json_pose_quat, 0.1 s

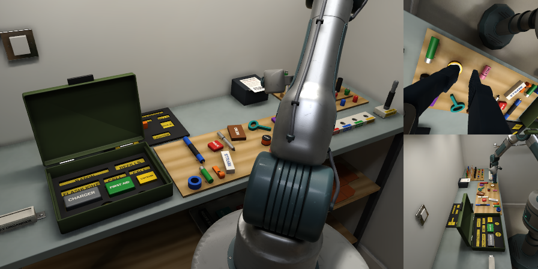R 426 -383 953, -4 20 -98, -16 97 20, 24. Base. Camera -265 309 1572, 73 -37 -57, -44 -90 2
{"arm": {"position": [0.426, -0.383, 0.953], "rotation": [0.010, 0.084, -0.991, -0.101], "gripper": 0.024}, "base": [0.000, 0.000, 0.000]}

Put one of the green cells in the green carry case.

{"arm": {"position": [0.423, -0.442, 0.945], "rotation": [0.005, 0.025, -0.995, -0.099]}}
